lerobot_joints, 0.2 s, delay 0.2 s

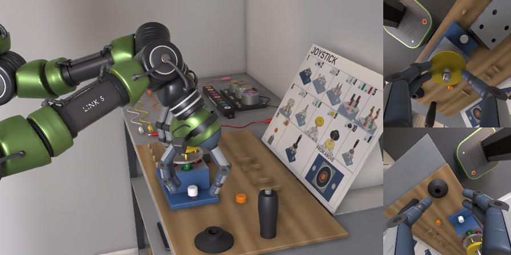R joints -23 -3 111 -28 -84 -131, 459 -110 142, -6 3 -100, -87 48 7, 57, tips 0 -38 146, 12 37 146, -12 37 147. L joints -20 0 107 -31 -82 -128, 490 130 138, -1 -1 -100, 82 57 -1, 56, tips 0 36 145, 12 -37 146, -12 -37 146. Torso joints 776. Base. Camera 279 -943 601, 20 91 -37, 97 -23 -6
{"right_j1.pos": -22.6, "right_j2.pos": -2.9, "right_j3.pos": 110.6, "right_j4.pos": -27.6, "right_j5.pos": -84.2, "right_j6.pos": -131.3, "right_grip.pos": 45, "right_thumb_x.pos": 0.0, "right_thumb_y.pos": -37.5, "right_thumb_z.pos": 145.6, "right_index_x.pos": 11.5, "right_index_y.pos": 36.7, "right_index_z.pos": 146.4, "right_middle_x.pos": -11.5, "right_middle_y.pos": 36.7, "right_middle_z.pos": 146.6, "left_j1.pos": -20.1, "left_j2.pos": -0.3, "left_j3.pos": 106.6, "left_j4.pos": -31.3, "left_j5.pos": -82.2, "left_j6.pos": -127.7, "left_grip.pos": 44, "left_thumb_x.pos": 0.0, "left_thumb_y.pos": 35.7, "left_thumb_z.pos": 145.0, "left_index_x.pos": 11.5, "left_index_y.pos": -37.3, "left_index_z.pos": 146.5, "left_middle_x.pos": -11.5, "left_middle_y.pos": -36.8, "left_middle_z.pos": 146.5, "t1.pos": 776.3, "forward.pos": 0.0, "left.pos": 0.0, "turn_left.pos": 0.0}

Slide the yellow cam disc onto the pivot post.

{"right_j1.pos": -22.7, "right_j2.pos": -2.9, "right_j3.pos": 110.6, "right_j4.pos": -27.6, "right_j5.pos": -84.2, "right_j6.pos": -131.3, "right_grip.pos": 46, "right_thumb_x.pos": 0.0, "right_thumb_y.pos": -37.8, "right_thumb_z.pos": 145.6, "right_index_x.pos": 11.5, "right_index_y.pos": 37.0, "right_index_z.pos": 146.4, "right_middle_x.pos": -11.5, "right_middle_y.pos": 36.7, "right_middle_z.pos": 146.5, "left_j1.pos": -20.1, "left_j2.pos": -0.4, "left_j3.pos": 106.0, "left_j4.pos": -31.4, "left_j5.pos": -81.6, "left_j6.pos": -127.4, "left_grip.pos": 32, "left_thumb_x.pos": 0.0, "left_thumb_y.pos": 27.0, "left_thumb_z.pos": 143.5, "left_index_x.pos": 11.5, "left_index_y.pos": -29.7, "left_index_z.pos": 145.6, "left_middle_x.pos": -11.5, "left_middle_y.pos": -29.1, "left_middle_z.pos": 145.5, "t1.pos": 776.3, "forward.pos": 0.0, "left.pos": 0.1, "turn_left.pos": 0.0}
